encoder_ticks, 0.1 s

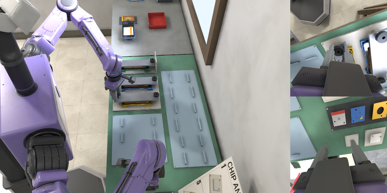R joints 155 96 36 133 -40 -128 103, 353 -347 981, 0 0 -100, -28 -96 0, 63. L joints 115 52 55 131 -64 -81 -130, 373 167 881, 0 0 -100, 73 68 0, 25. Torso joints 724. Base. Camera 212 -705 1879, 22 62 -76, 94 -34 0
3815,3143,2461,3564,1591,588,3215,63,3360,2635,2670,3534,1316,1123,565,25,724,0,0,2048

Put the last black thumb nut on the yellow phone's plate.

3815,3143,2461,3564,1591,589,3215,63,3360,2635,2669,3534,1316,1123,565,37,724,0,0,2048
